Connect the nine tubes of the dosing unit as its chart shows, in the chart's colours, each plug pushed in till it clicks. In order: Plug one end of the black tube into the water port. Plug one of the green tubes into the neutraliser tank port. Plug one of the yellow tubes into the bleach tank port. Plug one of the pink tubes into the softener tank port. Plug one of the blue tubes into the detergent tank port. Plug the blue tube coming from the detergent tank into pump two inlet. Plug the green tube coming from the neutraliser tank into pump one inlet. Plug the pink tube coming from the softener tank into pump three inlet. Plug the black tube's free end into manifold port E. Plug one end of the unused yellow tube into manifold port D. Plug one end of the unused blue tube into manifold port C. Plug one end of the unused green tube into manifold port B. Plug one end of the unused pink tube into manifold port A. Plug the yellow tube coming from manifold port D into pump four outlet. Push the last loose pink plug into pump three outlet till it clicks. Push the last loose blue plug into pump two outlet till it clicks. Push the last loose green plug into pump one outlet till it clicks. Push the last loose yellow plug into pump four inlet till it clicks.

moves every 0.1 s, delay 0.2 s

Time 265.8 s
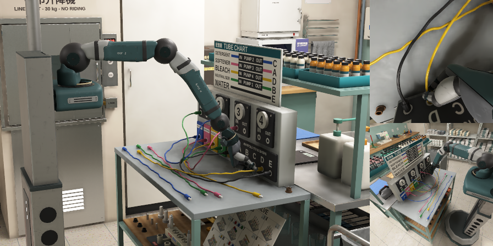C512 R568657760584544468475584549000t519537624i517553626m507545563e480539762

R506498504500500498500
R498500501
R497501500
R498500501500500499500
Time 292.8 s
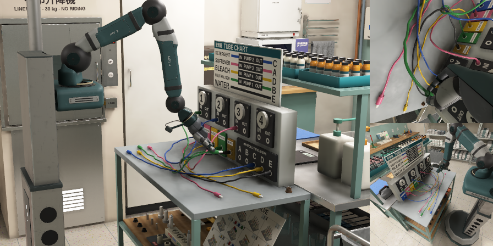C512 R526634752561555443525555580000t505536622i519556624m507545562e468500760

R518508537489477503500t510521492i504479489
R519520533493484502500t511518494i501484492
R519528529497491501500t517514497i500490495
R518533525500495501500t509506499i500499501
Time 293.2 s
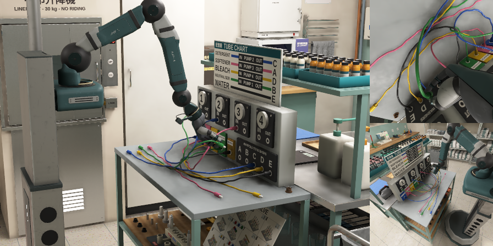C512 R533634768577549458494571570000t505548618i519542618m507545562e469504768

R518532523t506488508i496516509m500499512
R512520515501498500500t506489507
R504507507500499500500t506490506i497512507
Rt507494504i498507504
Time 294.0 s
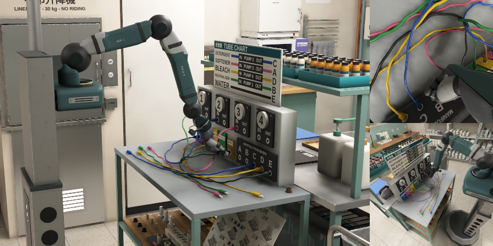C512 R541647778579549464488571569000t508549621i518545623m507544574e474517773

R498499491505508499500t508479502
R497499484508514498500i497519502
R495498479512519497500i499508500
R493498473515524496500m500499500
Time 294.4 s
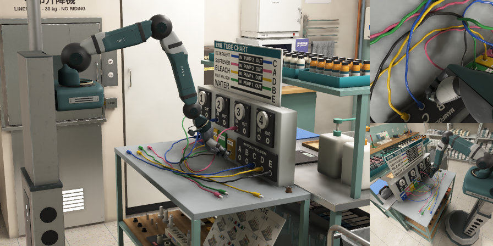C512 R540647776577550460494568573004t514533624i516560626m506544574e474516771

R493497468518528495500
R492498465520530495500
R492498464521530494500
R492497464521530494500
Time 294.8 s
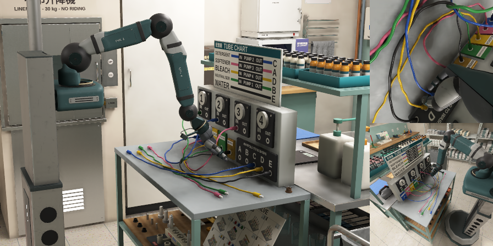C512 R537646764563557447526549583010t515528624i515564625m506543575e475515764

R492497463521529493500
R492501463520528493500
R492507462519526492500
R492515464515522493500
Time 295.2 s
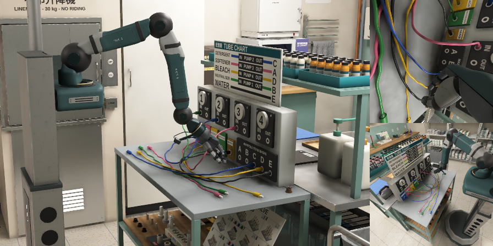C512 R533646749544570444563520575011t515528624i515564625m506543574e475515754

R492523468510516495500
R494524476505510498500
R496520484502505499500
R497513491
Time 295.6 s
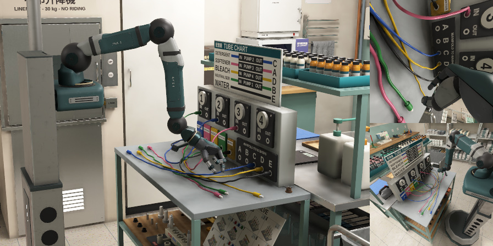C512 R530655734534578447584501554011t515528624i515564625m506543574e477524746

R499505496500501500500
hold
hold
R503506496500501500500
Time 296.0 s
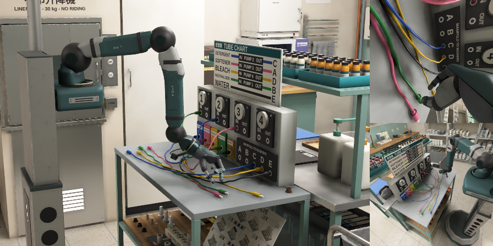C512 R529658732533578447585500552011t515528624i515564625m506543574e478527744

R505513492501502500500
R507517489501503500500
R507516488501503501500
R505513491
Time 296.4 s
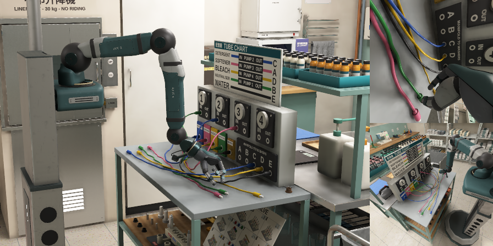C512 R531661730532579447586500551011t515528624i515564625m506543574e478531742

R503509494500501500500
R502507496500501500500
R502505496
R501504497
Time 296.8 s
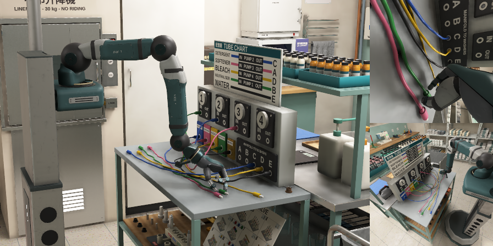C512 R533666726530579446587500548010t515528624i515564625m506543574e479536740

hold
Rt501500501i500502501
hold
Rt501504501i500497501
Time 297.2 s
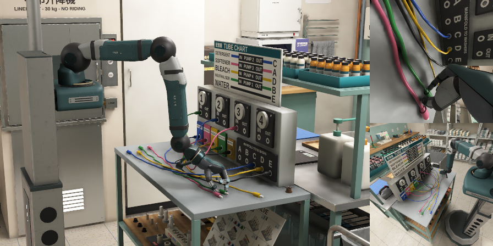C512 R533667726530579446588500548010t514529624i515564625m506543574e479536740

Rt501505500i501496500
Rt501506500i501494500m500501500
Rt501507500i501493500
Rt501501500i501495500
Rt502511496i502488496m500500499
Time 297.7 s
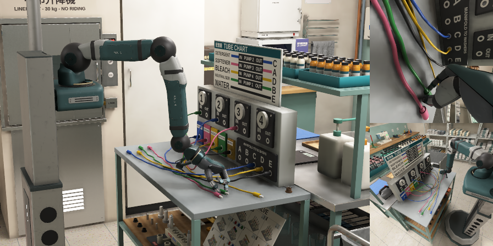C512 R533666726530579446588499548005t514533625i515561626m506544574e479536740

Rt503521491i504479490m500500497
Rt504529487i506471485
Rt503527488m500500497
R498503499t503525489i506471487m500500497
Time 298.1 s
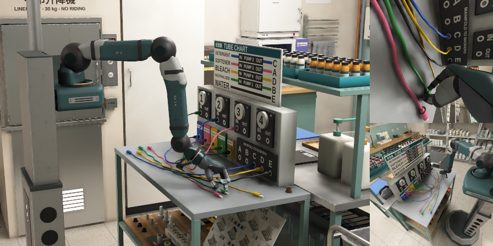C512 R534666726530579446588499548002t515536624i515561626m506544573e479536740

R498502499m500500497
R498501499m500500497
R498500499
R498499500m500500497
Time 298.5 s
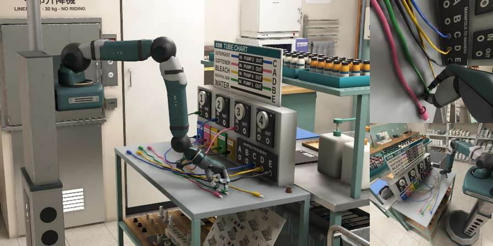C512 R534666726530579446588500548001t515536624i515561626m506544569e479536740

R499498500
R500496500t501519493i504477491m500500497
R500495499t501511497i503485495m500500497
hold
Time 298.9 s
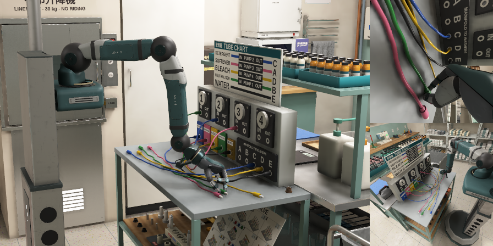C512 R533666726529579446588500548002t515536624i515560626m506544566e479535740

R500499500m500501498
Rt501513496i502486495
hold
R500498500
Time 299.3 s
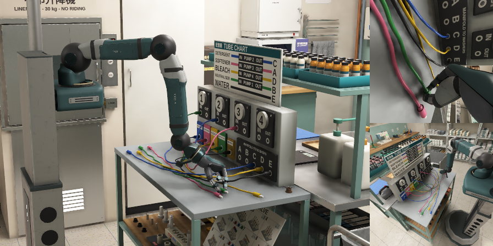C512 R533665726529579446588500548003t515534624i517560626m506545563e478534740

R501489498
R501479498
R501467501497496502500
R501460507492491505500
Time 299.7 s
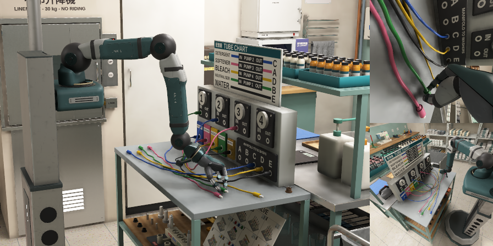C512 R533662725529579446588500548004t515534624i516560626m506546563e478530740

R500467519486482507500t502514495i502485494
R498480529481475509500t502517494i502482493
R497491535479471511500t503520493i503480492
R496495536479470511500t502513496i502487496
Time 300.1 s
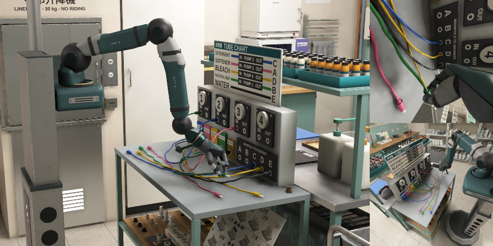C512 R533648730534573441577514562003t515534624i516559626m506546563e475516746

R494497537479469510500t502516495i502484494
R495496537480468508500t502519493i502481492
R495496537480468508500t503521492i504478491
R496497536481468508500t503524490i504476489
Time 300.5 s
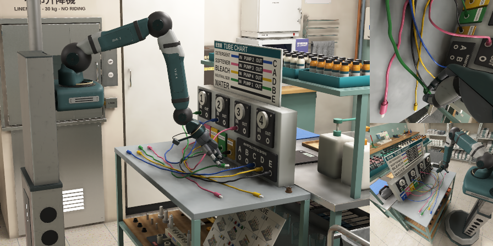C512 R532645745552560439541546579003t515534624i516560626m506545563e474512756

R499499538482468507500t503526489i503474488
R505502540484470505500t505527489i499472486
R514509541489477504500t507526489
R522515540494484502500t508526489
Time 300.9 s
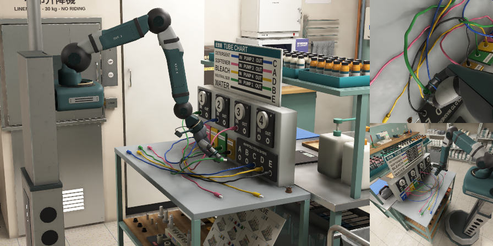C512 R532644761573550453499569572001t512536623i519559626m506545563e473511765

R527518538498491501500t506528488
R528519534500495501500
R526516527501498501500
R524513521501499500500
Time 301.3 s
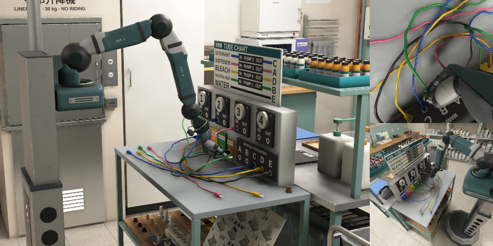C512 R541650777580549465482574565002t514535624i516559625m506545563e475521773

R520510515
R516508511
R509504506
R503501503500500500500t503525490i504475489
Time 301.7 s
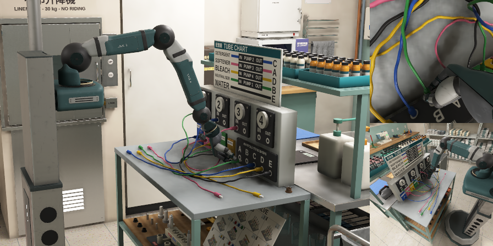C512 R552656785580550467481573565002t514535624i516559625m506545563e477529776

Rt504527489i505473488
R500499500t504528488i505472487
hold
Rt504528488
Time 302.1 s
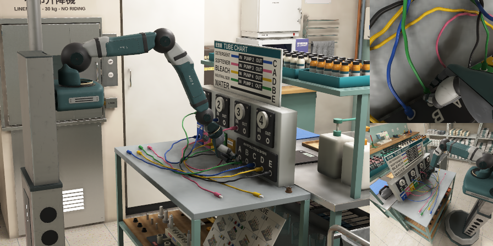C512 R552656786580550468480573565002t514535624i516559626m506545563e477530776

hold
R502500500
R504500501501501500500
R505500501
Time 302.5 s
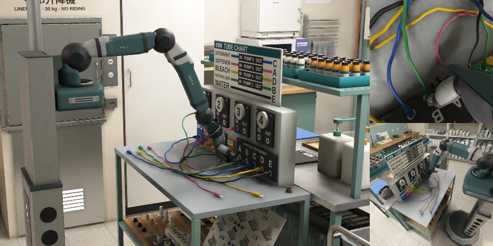C512 R553656786580550468481573565002t514535624i516559626m506545563e477530776

R505500501
R504500501500500501500
R503500502
R504500502
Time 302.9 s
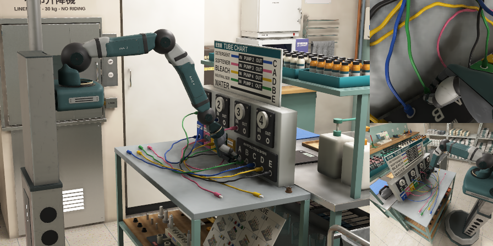C512 R555656787580551467481573566002t514535624i516559626m506545563e477531776

R504500502
hold
hold
hold
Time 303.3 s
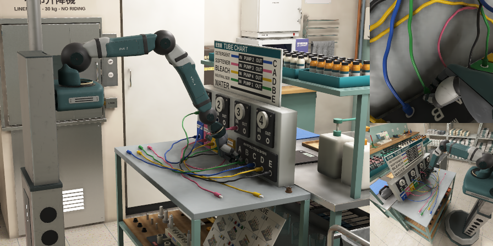C512 R556656787580551467481573566002t515535624i516559626m506545563e477532777

R504499501t504531486i506469485
R506499502i506468484
R508499503
R509499503
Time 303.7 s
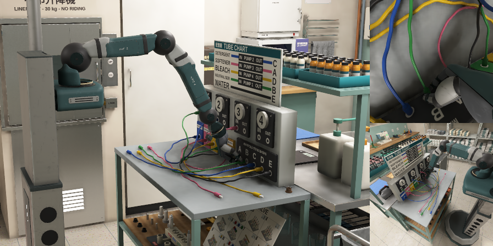C512 R556656788580551467480573566002t516535624i516559626m506545563e477532777

hold
hold
R508498503
R509498503
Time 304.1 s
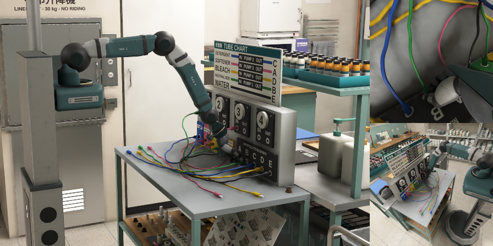C512 R557657788579551467480573566002t517535624i517559626m506545563e477533777

R508498503
R507498503
hold
hold
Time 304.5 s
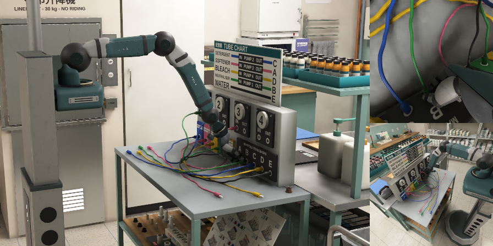C512 R558656789579551467480573566002t517535624i517559626m506545563e477533777

hold
R504499501t500517494i502483494
R500499500500500500500t499500500i500499500
R499500499t500498500i500502500
R498500498499499501500t500496500i500503500
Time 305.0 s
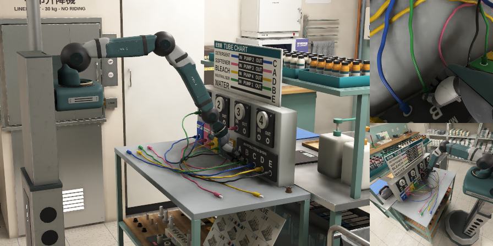C512 R557656789579551467480573566003t517535624i517560626m506545563e477533777

R494500496498498502500t500495499i500505499m500500502
R490500495497497504500t499495500i499504499m500498507
R490500495497497504500t499497500i499502499m500500506
R493500496497497503500t499499500i499500500m500499504
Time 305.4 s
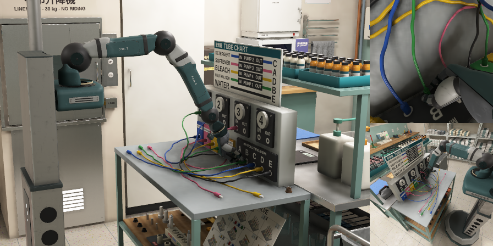C512 R556656788579552468477574564010t517530624i517564626m506545564e477531777

R496500497m500500502
Rm500500502
Rt499500500m500500502
R500500500m500500502
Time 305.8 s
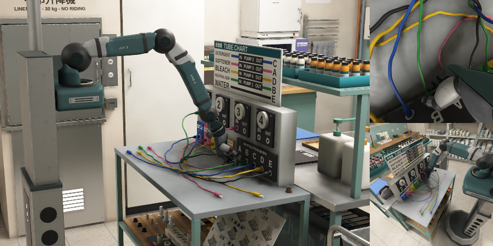C512 R553656786578554469472575560011t516528624i516565625m506544570e477530776

Rt500504500i500496500m500499504
R500501500t500504500
R500502500t500504500i500495500m500500502
Rt500503500i500495500
Rt499503500i500495500
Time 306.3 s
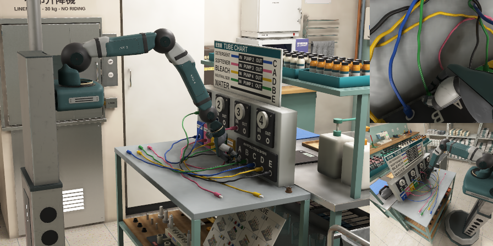C512 R553657786578554469473575560006t515532624i516562625m506543574e477531776

Rt500503500i501495500
Rt500503500i501495500
Rt500504501i500499500
R500500500t500500499i500498499
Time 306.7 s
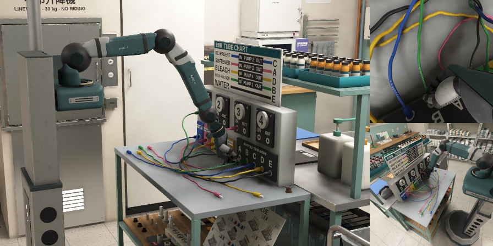C512 R553657786578554469473575560000t515535624i516557626m506543574e477531776

Rt501514495i502484494m500500498
Rt503527488i506471486m500500497
Rt505535483i508464480m500500497
Rt504535483m500500497
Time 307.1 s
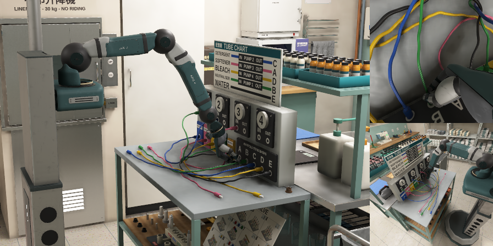C512 R553657786578554469472575560000t515536624i516554625m506544573e477531776

Rm500500497
R502500501m500500497
R503500501t504535482m500500497
R506499502i507465479m500500497
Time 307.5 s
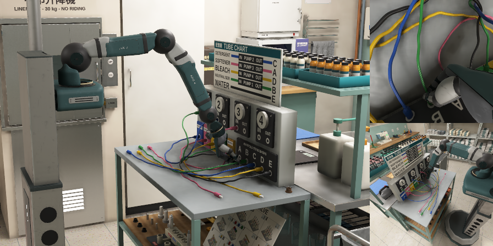C512 R553657786578554469472575560000t516537624i516554626m506544569e477531776

R509498504
R511498505m500500497
R513497505500499499500
R515497506
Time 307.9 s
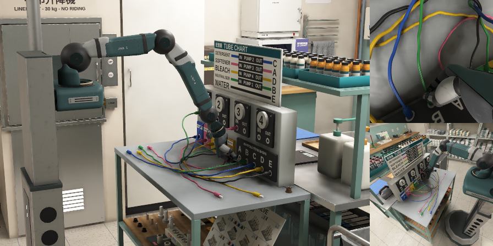C512 R553657787578555469472574561000t516537624i517554626m506544566e477532776

R517496507m500501498
R518496507
R517497506
R515496505
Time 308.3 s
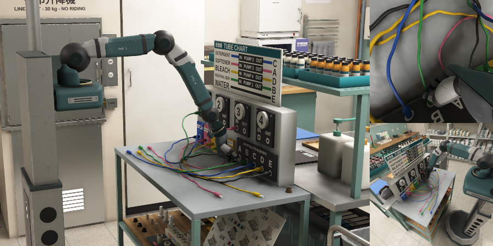C512 R555657787578555469471574560000t517537624i517554626m506544563e477533777

R516496505
hold
hold
R507499502
R499501499
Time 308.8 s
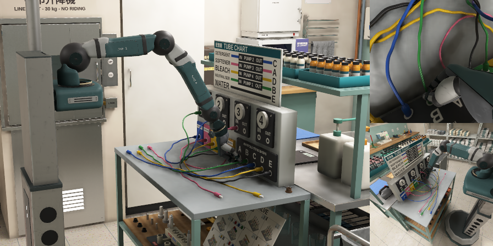C512 R555657787577555469471574560000t517537624i518554626m506545563e477533777

R499502499
hold
hold
hold
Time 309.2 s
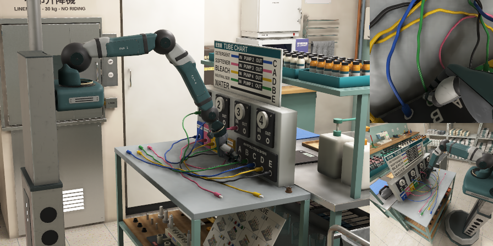C512 R554657787579554469472575560000t516537624i517554626m506545563e477531777

Rt503531485i506468482m500500501
Rt501516493i503484492m500499505
Rt499498499i499504499m500499510
Rt498492500i497511499m500500508
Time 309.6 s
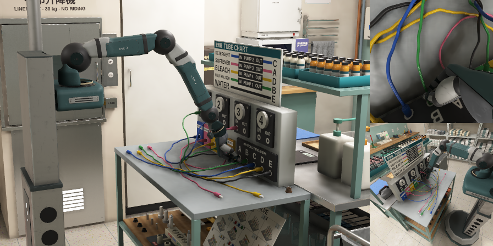C512 R554657787579554469472575560000t516537624i517554626m506545563e477532777

Rt497491501i494512500m500500506
Rt499492501m500500503
R500499500t500497500i499503500
hold
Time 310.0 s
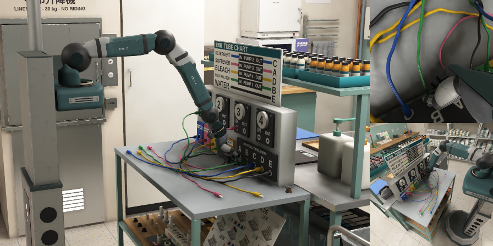C512 R555657787579554469472575560011t515528624i515565625m506544573e477532777

R497497502t500501500i500499500
R492492506500499500500
R486486506
R480483502500499500500
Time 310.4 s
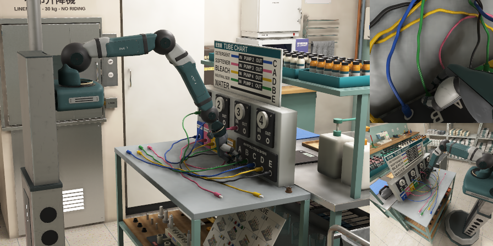C512 R554656788579554470472575560011t515528624i515565625m506544574e476530777

R474481493501502500500
R468479482504508499500
R470482472508516498500
R479490465512524496500
